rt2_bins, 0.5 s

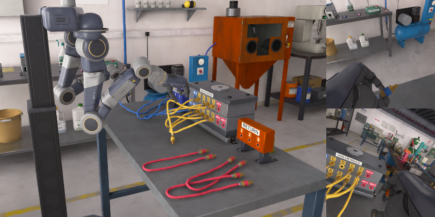R 432 -261 1077, 37 20 -91, 92 -17 34, 20, tips 15 22 125, 15 71 126, 6 43 74, -10 40 66, -21 40 59. L 382 428 922, 50 4 -87, 8 -100 0, 6, tips 17 -31 124, 16 -59 126, 6 -45 62, -10 -43 55, -22 -42 51. Base. Camera -134 -1434 1445, 36 88 -31, 92 -38 0

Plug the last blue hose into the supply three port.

0 128 128 128 128 128 128 203 128 128 128 128 128 128 128 128 128 128 128 128 128 128 128 133 150 128 129 128 124 255 128 128 128 128 128 128 128 128 128 128 128 128 128 128 128 129 102 131
